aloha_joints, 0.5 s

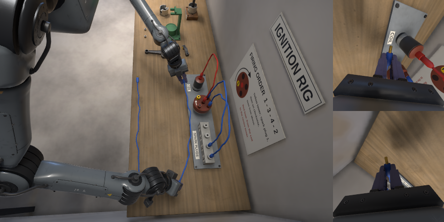R joints -26 29 2 91 -22 -31 -25, 353 -408 122, 49 2 -87, -76 50 -42, 14. L joints 2 29 -52 90 -2 -46 -22, 383 125 108, 44 -15 -89, 90 15 42, 14. Torso joints 739. Base. Camera 263 -459 925, 4 43 -90, 100 4 6
[0.032, 0.514, -0.914, 1.571, -0.034, -0.795, -0.382, 0.15, -0.447, 0.511, 0.042, 1.595, -0.391, -0.536, -0.430, 0.15, 0.739, 0.000, 0.000, 0.000]

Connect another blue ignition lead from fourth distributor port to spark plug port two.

[-0.137, 0.557, -0.796, 1.634, 0.097, -0.338, -0.150, 0.00, -0.466, 0.344, 0.178, 1.510, -0.416, -0.040, -0.226, 0.00, 0.739, 0.000, 0.000, 0.000]
